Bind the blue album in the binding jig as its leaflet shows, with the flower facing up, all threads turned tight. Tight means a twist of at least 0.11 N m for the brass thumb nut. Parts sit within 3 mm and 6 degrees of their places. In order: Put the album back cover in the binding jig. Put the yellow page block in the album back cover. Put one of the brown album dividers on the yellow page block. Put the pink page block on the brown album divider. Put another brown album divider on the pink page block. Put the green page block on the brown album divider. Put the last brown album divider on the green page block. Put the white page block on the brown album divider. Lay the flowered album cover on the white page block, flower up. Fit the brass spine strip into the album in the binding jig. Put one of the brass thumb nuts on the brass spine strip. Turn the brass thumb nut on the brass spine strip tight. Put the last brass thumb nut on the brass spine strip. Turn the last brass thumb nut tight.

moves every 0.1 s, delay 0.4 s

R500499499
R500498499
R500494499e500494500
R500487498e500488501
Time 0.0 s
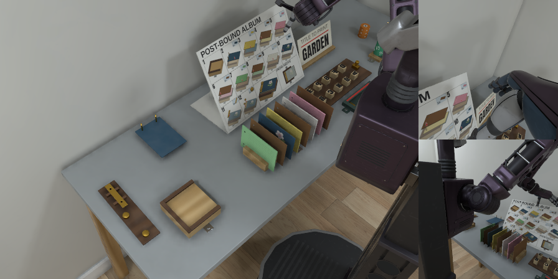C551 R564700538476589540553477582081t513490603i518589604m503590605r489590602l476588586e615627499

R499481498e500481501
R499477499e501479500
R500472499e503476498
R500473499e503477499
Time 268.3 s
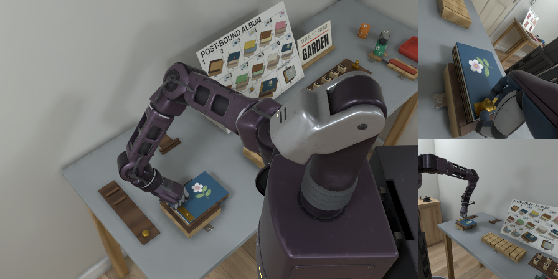C551 R472761405500600500599500490009t514523591i515554592m505536562r492533555l482533550e484666424

R499500499500552500500t501504499r500500498
R499499500500556500500i501495498m500500497r500500498l500500498
R500499500500558500500t501504498i501494498r500500498
R500499500500558501500t501505498m500500498r500500498l500501498
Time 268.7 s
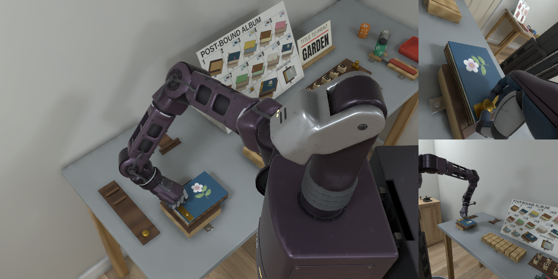C551 R472762405500600500593500464007t514524590i515551591m505536558r492534552l483533548e488667427

R500499500499557501500i501493497m500500498r500501498
R501499500499558501500m500501498l500501498
R501499500500556500500r500501499
R501499500500552500500
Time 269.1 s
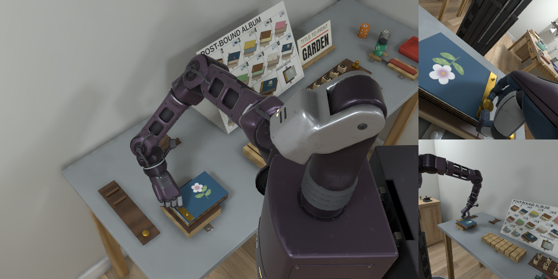C551 R471762405500600501530500405007t514525590i515552591m506536555r492533550l482533545e501666434

R501499499499546501500
R501499499500539501500r500501499l500501499
R502499499500527500500
R501499499500519499500
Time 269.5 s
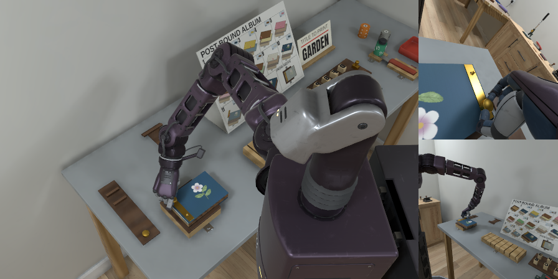C551 R471762406501600500461500408007t514525590i515551591m505537553r492534548l482534543e514663439

R501499499500516500500
R501499499501515500500
R501500499501515500500
R500499499500516500500
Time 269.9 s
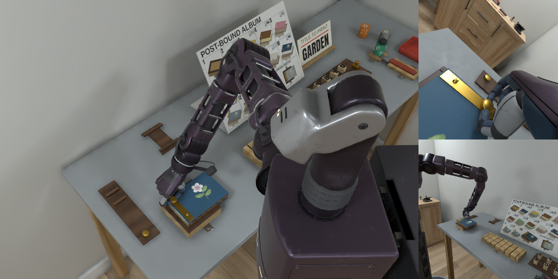C551 R471762406500600499422499438007t514525590i515552592m505537553r492535547l482535543e521663440

R500499498500520500500
R500500498500534500500
R500499498500546501500
R501499498500547501500
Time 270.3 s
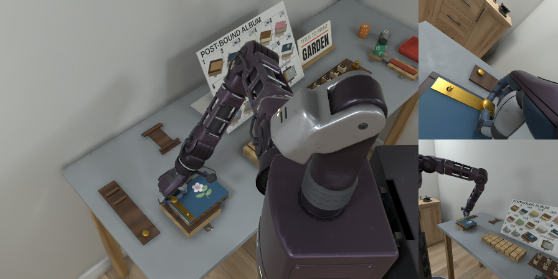C551 R472762406500600500410500457007t514525590i515551592m505537553r492535547l482535542e526665440

R501499498500540500500t501504498i501495498e501520494
R501500498500522500500t500501499i500499499
R500500498501504500500t500499500i500501500
R500500499501487500500t500496500i500503500
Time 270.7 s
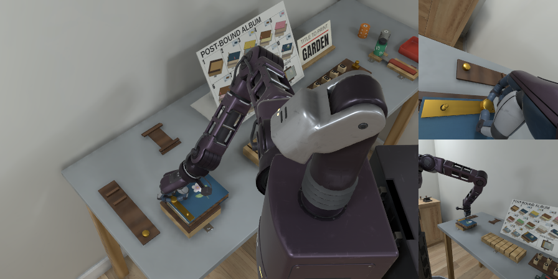C551 R472762406500600499400500507007t514524591i515551592m505537553r492535547l482535542e529672439

R499499499500474500500t499494500i499506500
R499499499500462499500t500494500i499507499m500499504r500498502l500499501
R499499499500456499500t500498500i499505500m500499506r500499505l500498504
R499499499500463500500i500502500m500499507l501497504
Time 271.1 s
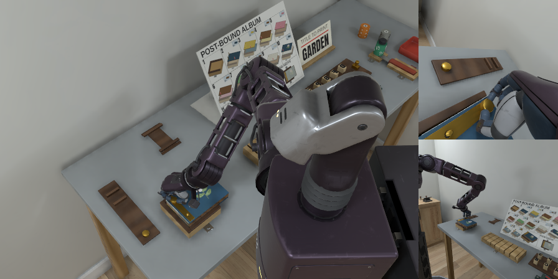C551 R472762406500600500405500531009t514524591i515553592m505537553r492535547l482535542e529673438

R499499499500473500500m500500505r500500503l501499505
R500500499500479500500t500501500m500500503r500500502
R500500499500481500500
R500500498500481500500m500500501r500500502l500500502
